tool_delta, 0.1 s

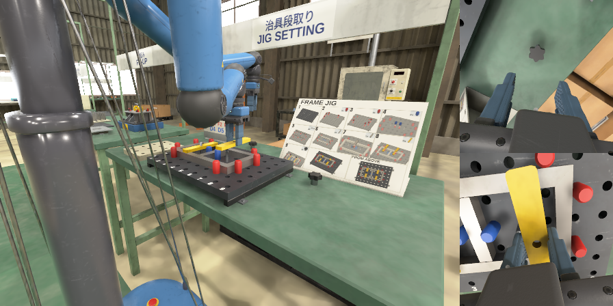R 16 180 752, 0 100 0, 77 0 -64, 30. L 111 94 1098, -1 100 1, 34 -1 94, 54. Base. Camera 306, 0 29 96, 100 0 0

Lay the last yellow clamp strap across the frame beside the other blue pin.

R495473506501500508470 L493504498501499496500 B500500500
